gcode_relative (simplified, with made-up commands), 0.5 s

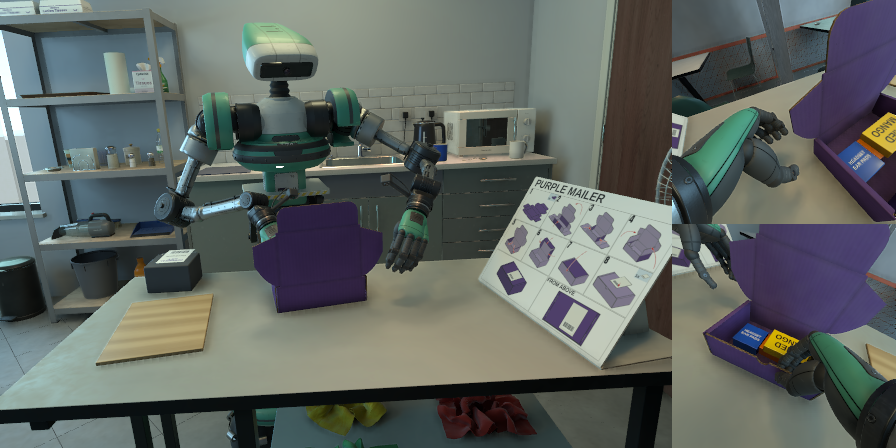R 430 -43 55, 6 38 -93, 100 2 7, 0, tips 16 41 124, 21 53 125, 5 53 124, -13 51 121, -27 51 109. L 572 160 95, -5 -46 -89, -95 29 -9, 50, tips 14 -14 124, 21 -79 125, 4 -79 125, -12 -79 121, -28 -82 109. Base. Camera 1509 -209 456, -94 24 -25, 26 97 -5

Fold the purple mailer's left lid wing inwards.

T1 M100 (thumb) -1.3 -0.4 0.2
T2 G91 G1 X-8.2 Y-20.1 Z-5.2 A0.0 B0.0 C0.0 S50.3
